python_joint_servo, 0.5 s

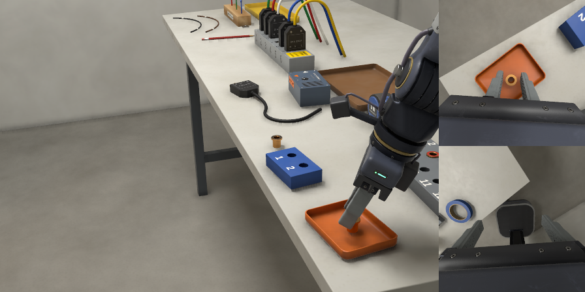R joints -38 35 -3 82 -15 75 40, 445 11 269, 0 0 -100, 0 -100 0, 110. L joints 19 32 -49 120 -42 0 76, 233 572 35, 1 41 -91, 100 -2 0, 32. Torso joints 523. Camera -483 474 488, 83 35 -43, 36 -93 -6
right.servo_j([-0.658, 0.612, -0.058, 1.436, -0.261, 1.307, 0.702])
right.gripper.move(0.110)
left.servo_j([0.323, 0.552, -0.859, 2.086, -0.733, -0.006, 1.326])
left.gripper.move(0.032)
torso.move(0.523)

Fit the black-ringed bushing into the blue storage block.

left.servo_j([0.338, 0.471, -0.805, 2.060, -0.740, 0.095, 1.297])
